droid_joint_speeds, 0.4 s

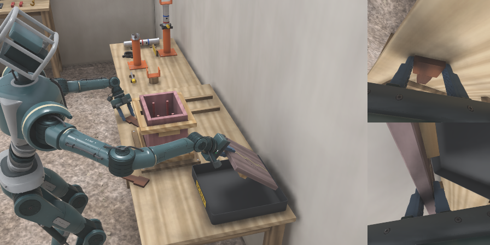R joints 79 61 -86 67 -96 29 105, 682 -469 237, 81 5 -59, -59 16 -79, 18. L joints 40 37 -34 54 82 -75 -82, 549 309 16, 13 -53 -84, 97 24 0, 53. Torso joints 373. Base. Camera -113 -1485 1241, 41 72 -56, 87 -50 0

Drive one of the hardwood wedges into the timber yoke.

[0.00, 0.00, 0.00, 0.00, 0.00, 0.00, 0.00, 1.00, 0.13, 0.20, -0.12, 0.43, -0.05, -0.08, 0.09, 0.61, 0.002, 0.000, 0.000, 0.000]
